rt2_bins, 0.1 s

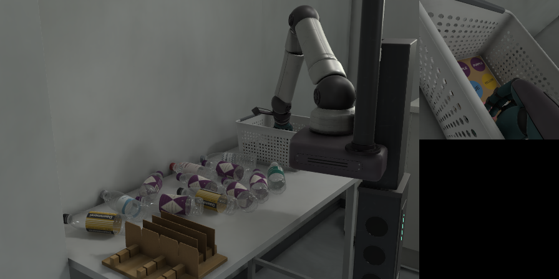R 394 -433 825, 0 1 -100, 29 -96 -1, 17, tips 15 31 125, 21 63 125, 4 62 125, -13 63 121, -28 65 109. Base. Camera -303 1418 1453, 46 -84 -29, -88 -48 -2

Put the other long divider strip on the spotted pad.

0 128 128 136 128 128 128 205 128 127 127 128 129 128 128 129 128 128 130 128 128 130 128 128 128 128
